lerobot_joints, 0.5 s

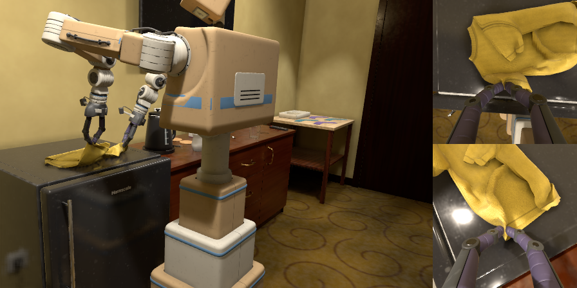R joints 92 2 -118 72 -38 4 -166, 480 6 894, 20 38 -90, 88 -48 0, 0, tips 0 -9 147, 0 6 148. L joints 103 25 -111 108 -71 -7 -93, 416 210 949, 20 3 -98, 11 -99 -1, 0, tips 0 8 147, 0 -8 148. Torso joints 550. Base. Camera -649 954 1232, 55 -81 -22, -82 -57 5
{"right_j1.pos": 91.6, "right_j2.pos": 1.9, "right_j3.pos": -118.3, "right_j4.pos": 72.2, "right_j5.pos": -38.0, "right_j6.pos": 3.6, "right_j7.pos": -166.2, "right_grip.pos": 0, "right_thumb_x.pos": 0.0, "right_thumb_y.pos": -8.6, "right_thumb_z.pos": 147.5, "right_index_x.pos": 0.0, "right_index_y.pos": 6.3, "right_index_z.pos": 147.8, "left_j1.pos": 102.7, "left_j2.pos": 25.4, "left_j3.pos": -111.3, "left_j4.pos": 107.6, "left_j5.pos": -71.4, "left_j6.pos": -6.5, "left_j7.pos": -92.8, "left_grip.pos": 0, "left_thumb_x.pos": 0.0, "left_thumb_y.pos": 7.7, "left_thumb_z.pos": 147.4, "left_index_x.pos": 0.0, "left_index_y.pos": -8.4, "left_index_z.pos": 148.0, "t1.pos": 550.2, "forward.pos": 0.0, "left.pos": 0.0, "turn_left.pos": 0.0}

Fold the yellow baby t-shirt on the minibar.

{"right_j1.pos": 91.0, "right_j2.pos": 1.4, "right_j3.pos": -117.9, "right_j4.pos": 70.0, "right_j5.pos": -37.5, "right_j6.pos": 3.4, "right_j7.pos": -165.3, "right_grip.pos": 0, "right_thumb_x.pos": 0.0, "right_thumb_y.pos": 23.8, "right_thumb_z.pos": 125.8, "right_index_x.pos": 0.0, "right_index_y.pos": -38.0, "right_index_z.pos": 113.5, "left_j1.pos": 102.2, "left_j2.pos": 23.9, "left_j3.pos": -112.0, "left_j4.pos": 96.4, "left_j5.pos": -69.6, "left_j6.pos": -4.8, "left_j7.pos": -100.1, "left_grip.pos": 0, "left_thumb_x.pos": 0.0, "left_thumb_y.pos": -10.2, "left_thumb_z.pos": 139.0, "left_index_x.pos": 0.0, "left_index_y.pos": 16.2, "left_index_z.pos": 135.4, "t1.pos": 550.2, "forward.pos": 0.0, "left.pos": -0.2, "turn_left.pos": 0.0}
